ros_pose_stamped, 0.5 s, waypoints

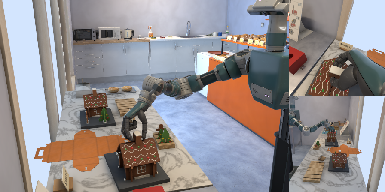R 632 8 168, -5 43 -90, 100 7 -2, 34, tips 15 22 124, 24 71 125, 7 71 125, -10 40 63, -22 40 57. Base. Camera 818 967 630, -21 -93 -29, -97 23 -2
pose: {position: {x: 0.6317, y: 0.0078, z: 0.1685}, orientation: {x: -0.668, y: -0.710, z: -0.143, w: 0.169}}
gripper: {position: 0.0338}
thumb: {thumb_x: 0.0148, thumb_y: 0.0222, thumb_z: 0.1243}
index: {index_x: 0.0238, index_y: 0.0710, index_z: 0.1254}
middle: {middle_x: 0.0068, middle_y: 0.0710, middle_z: 0.1252}
ring: {ring_x: -0.0099, ring_y: 0.0405, ring_z: 0.0630}
little: {little_x: -0.0218, little_y: 0.0397, little_z: 0.0569}
base: {forward: 0.0000, left: 0.0000, turn_left: 0.000}

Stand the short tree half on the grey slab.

pose: {position: {x: 0.6318, y: 0.0072, z: 0.1799}, orientation: {x: -0.668, y: -0.710, z: -0.143, w: 0.169}}
gripper: {position: 0.0337}
thumb: {thumb_x: 0.0150, thumb_y: 0.0222, thumb_z: 0.1243}
index: {index_x: 0.0233, index_y: 0.0715, index_z: 0.1254}
middle: {middle_x: 0.0067, middle_y: 0.0707, middle_z: 0.1251}
ring: {ring_x: -0.0099, ring_y: 0.0404, ring_z: 0.0653}
little: {little_x: -0.0212, little_y: 0.0392, little_z: 0.0596}
